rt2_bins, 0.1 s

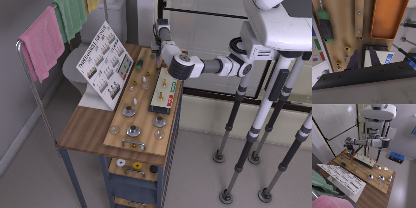R 609 -187 103, 0 0 -100, -100 -10 0, 30. Camera 663 1103 1096, -2 -69 -72, -100 1 2

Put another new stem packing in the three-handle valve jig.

0 130 125 122 128 128 131 185
